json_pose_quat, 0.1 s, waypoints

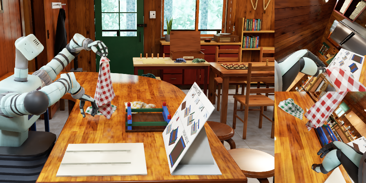R 416 -111 1112, 0 0 -100, 82 57 0, 30, tips 12 18 104, 18 61 105, 3 61 105. L 475 70 1369, 58 -41 -71, -58 41 -71, 0, tips 10 -34 104, 18 -41 105, 2 -41 104. Base. Camera 695 -1695 1626, -3 97 -24, 100 3 0
{"right": {"position": [0.416, -0.111, 1.112], "rotation": [0.000, -0.463, -0.886, 0.000], "gripper": 0.030, "thumb": [0.012, 0.018, 0.104], "index": [0.018, 0.061, 0.105], "middle": [0.003, 0.061, 0.105]}, "left": {"position": [0.475, 0.070, 1.369], "rotation": [0.176, -0.426, 0.820, -0.340], "gripper": 0.000, "thumb": [0.010, -0.034, 0.104], "index": [0.018, -0.041, 0.105], "middle": [0.002, -0.041, 0.104]}, "base": [0.000, 0.000, 0.000]}

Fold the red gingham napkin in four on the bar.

{"right": {"position": [0.416, -0.111, 1.111], "gripper": 0.031, "thumb": [0.013, 0.018, 0.104], "index": [0.017, 0.060, 0.106]}, "left": {"position": [0.476, 0.070, 1.368], "thumb": [0.016, -0.061, 0.090], "index": [0.016, -0.024, 0.096], "middle": [0.004, -0.033, 0.100]}}
